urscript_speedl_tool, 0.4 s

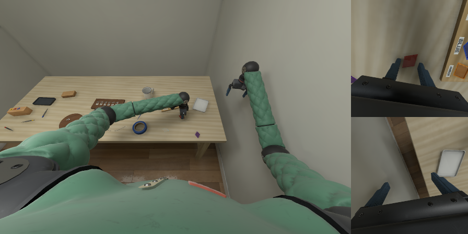R 444 617 632, 0 100 0, -99 0 14, 110. L 54 808 584, 0 100 0, -7 0 100, 46. Camera 835, 0 82 57, 100 0 0

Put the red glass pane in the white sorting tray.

speedl(in_tool([0.000, 0.001, 0.000, 0.00, 0.00, 0.00]), a=5) # right
rq_move(0) # right
speedl(in_tool([0.004, 0.002, 0.002, 0.00, 0.00, 0.00]), a=5) # left
rq_move(149) # left
